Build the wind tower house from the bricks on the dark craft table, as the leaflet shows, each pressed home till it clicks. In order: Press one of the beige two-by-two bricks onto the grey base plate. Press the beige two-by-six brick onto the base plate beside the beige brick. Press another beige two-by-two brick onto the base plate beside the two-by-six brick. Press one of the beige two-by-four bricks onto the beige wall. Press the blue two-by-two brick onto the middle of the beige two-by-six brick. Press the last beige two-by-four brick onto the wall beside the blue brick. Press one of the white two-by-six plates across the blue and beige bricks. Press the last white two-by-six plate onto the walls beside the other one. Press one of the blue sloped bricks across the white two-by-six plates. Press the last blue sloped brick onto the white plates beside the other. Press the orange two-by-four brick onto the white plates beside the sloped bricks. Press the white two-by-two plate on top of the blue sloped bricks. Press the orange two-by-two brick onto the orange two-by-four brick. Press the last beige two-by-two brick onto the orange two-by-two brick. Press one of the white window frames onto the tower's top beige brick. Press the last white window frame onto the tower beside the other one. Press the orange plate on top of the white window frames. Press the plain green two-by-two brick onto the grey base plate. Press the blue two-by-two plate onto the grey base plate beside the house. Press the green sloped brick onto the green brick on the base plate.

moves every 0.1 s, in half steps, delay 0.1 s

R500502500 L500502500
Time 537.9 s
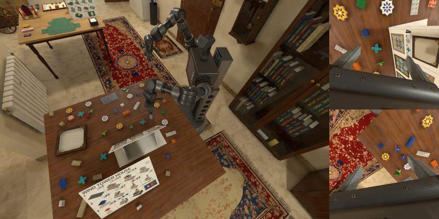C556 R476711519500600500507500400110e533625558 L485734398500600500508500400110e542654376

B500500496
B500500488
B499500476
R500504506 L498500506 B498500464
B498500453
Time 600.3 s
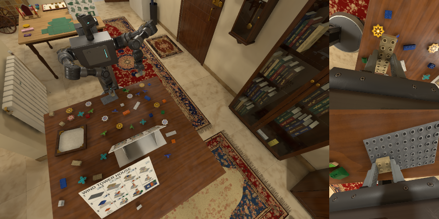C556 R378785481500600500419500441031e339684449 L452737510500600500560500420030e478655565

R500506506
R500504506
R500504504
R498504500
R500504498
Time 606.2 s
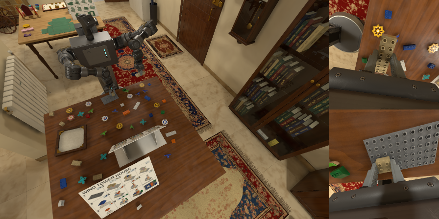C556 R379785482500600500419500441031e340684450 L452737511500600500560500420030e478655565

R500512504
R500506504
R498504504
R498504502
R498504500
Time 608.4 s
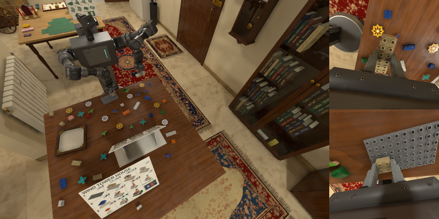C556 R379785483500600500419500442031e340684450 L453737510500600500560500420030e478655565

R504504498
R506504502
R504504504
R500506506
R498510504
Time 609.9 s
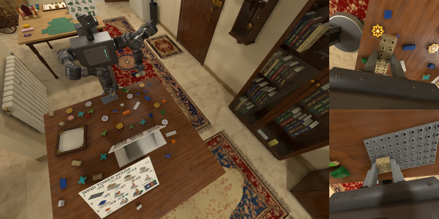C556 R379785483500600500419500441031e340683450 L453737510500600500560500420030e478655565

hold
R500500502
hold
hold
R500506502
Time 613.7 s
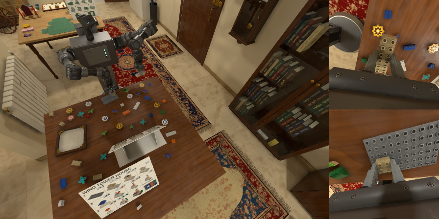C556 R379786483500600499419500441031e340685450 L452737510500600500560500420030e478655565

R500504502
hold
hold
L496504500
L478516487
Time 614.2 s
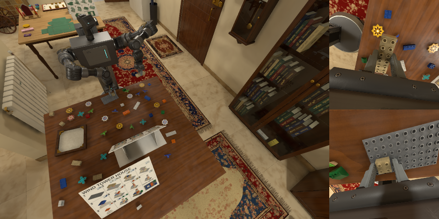C556 R379787483500600499419500441041e340685450 L453737510500600500560500420030e478655565

R502496502 L455530471
R500472500 L433544456
R492448492500500500508 L417550448
R469450459500502500500 L411554446e454508401
R442468427500506500500 L409554446
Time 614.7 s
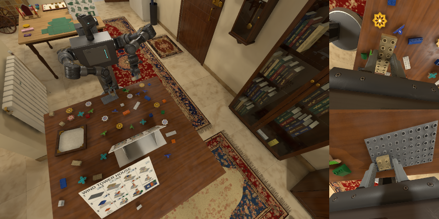C556 R378781482500600499419500441041e338681450 L440745502500600501560500420030e474657550

R422490402502508500500e391478449 L407554448
R414500396502508500500 L405552448498502500500
R410504398500508500500 L407552452
R406502404498508502500 L405552456
R402502410498508502500e379492475 L405552458e424528420
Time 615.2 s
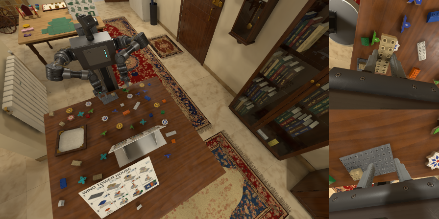C556 R360777460501600500416501446049e313677438 L417758488501600501560500420030e459663525

R398502416500508500500e376492483 L403550460e420528426
R390504421500510500500 L403552462e414532430
R388502425500510500500e366512495 L401550464e415534438
R382504433500508502500e364524501 L405550466498502502500e415536446
R379502439498508502500 L413544470e417534454
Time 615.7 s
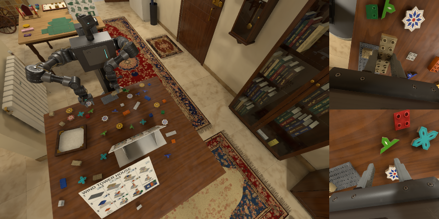C556 R334778438500600500412501453049e281678434 L393770478500600501560500420030e439672506

R377504447498508502500 L432536478
R377502453498508500500 L454524487
R373502463500508500500 L478512495
R369502469500508500500 L492504500
R367502475500508502500e387516553
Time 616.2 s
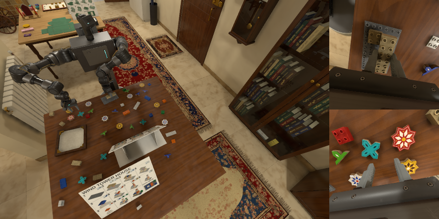C556 R302778425500600500409500459049e250683439 L377778472500600500559500419030e425680499

R366502481500508502500e397518558
R366502487498508502500e396524566
R366504493498508500500e406532568 L502502502
R376504499500508502500
R392502499500506502500
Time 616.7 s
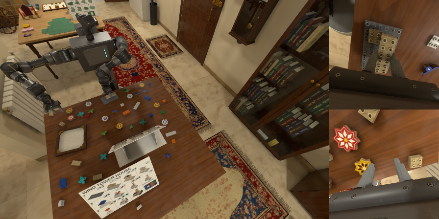C556 R269779420501600500406501465049e223690454 L377778472500600500559500419030e425680499

R418500500500504502500
R444500501500504502500
R474500501
R492500502
hold
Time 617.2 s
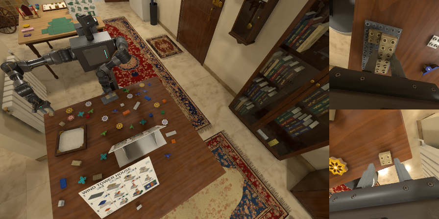C556 R250779420501600501405501469049e213696464 L377778472500600500559500419030e425680499

hold
hold
hold
R502500500 L502500504
hold
hold
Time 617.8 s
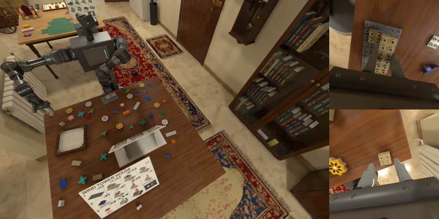C556 R250779419500600500405500469049e213696464 L377778472500600500559500419030e425680499

hold
L500516498
L502532496500500498500
L502538498
R500500502 L500532500
L500520502
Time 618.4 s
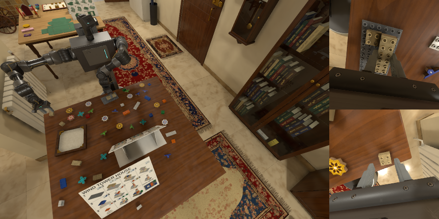C556 R250779419500600500405500469049e213696464 L377782472501600500559500419030e424683497

hold
hold
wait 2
L500502502
L500502502500498502500
L500504502
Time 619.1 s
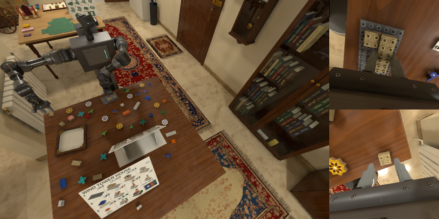C556 R250779419500600500405500469049e213696464 L377785472500600500559500419030e424685497

L502504502
L502506502
L502510502
L502516502
L502522502
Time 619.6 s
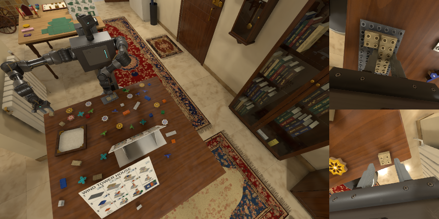C556 R250779419500600500405500469049e213696464 L377785472500600500560500420030e425686497

L502528502
L502534502
L502538502
L502534504
hold
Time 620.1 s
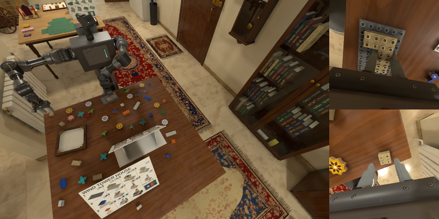C556 R250779420500600500405500469049e213696464 L377786472500600499560500420030e425687497

hold
R502524498 L502518504
R500544498e500518498 L502506504502500500510e492490500
R498548498 L502504504
R498536500498500500460
R500518502498500500460
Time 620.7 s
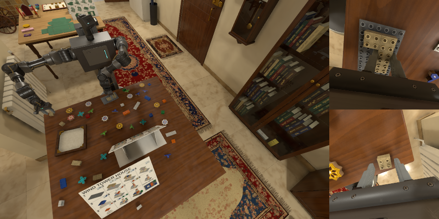C556 R249785419500600501405500469049e213699463 L377786472500600499559500420031e424686497

R502508504498500500460 L500500502
R502500502498500500460
R500500502500500500500
hold
L500498502
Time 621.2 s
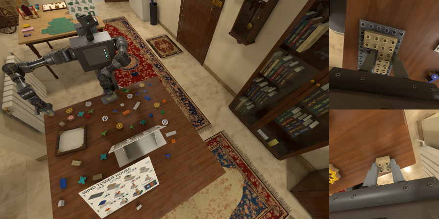C556 R249788419500600500405500469031e213699463 L377786472500600500560500420040e424686497

R502502502 L502476502
L508452502500502500508
L538448501500506500500
R500496502 L570462500500512500500
R502470502 L594480500500516500500
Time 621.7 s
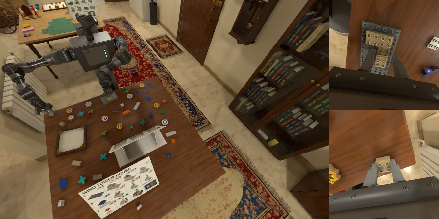C556 R249788419500600500405500469031e213699463 L380779472500600500558500419048e427680499

R510444502 L604492498500518500500e565476536
R546440505500498500500 L606498500500518500500e563478537
R586456506500494500500 L604498500500518500500
R620474505500492500500 L600496498500518500500
R634490509500490500500 L592500498500516500500
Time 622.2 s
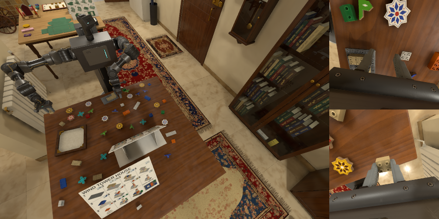C556 R258777419500600499405500468031e216695460 L404775471500600500545500411048e444675508

R638498515500490500500 L572500500500512500500
R638500521500490500500 L548500501500508500500
R635500527500492498500e601470442 L524500501
R633500535500492498500e607470448
R631498541500490498500e607472456
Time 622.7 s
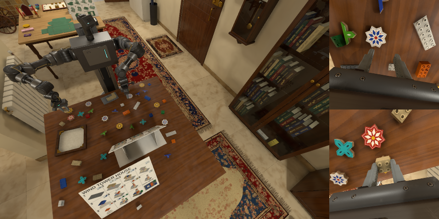C556 R291776423499600500408499460031e239687444 L420775470499600501537501407048e453675514

R631498549500490498500e613480461
R627498557500490498500e615482469
R625498565500490500500e621482475
R620500571502490500500e622484483
R616500577502492500500e622486491
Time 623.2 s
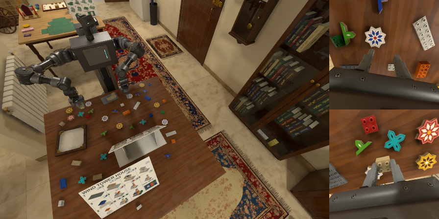C556 R323775435500600499412499453031e268682434 L420775470500600501537501407048e452675513

R612498583500492498500e620488499
R606498589500490498500e622488509
R602498594500490500500
R596500598500490500500
R586500594500490500500
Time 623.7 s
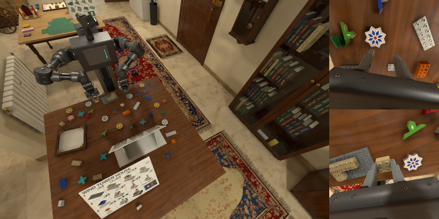C556 R350775456500600500416500446031e301680434 L420775470500600501537501407048e452675513

R572504584500492500500
R549516557
R525526533500498498500
R508522512
R502510504
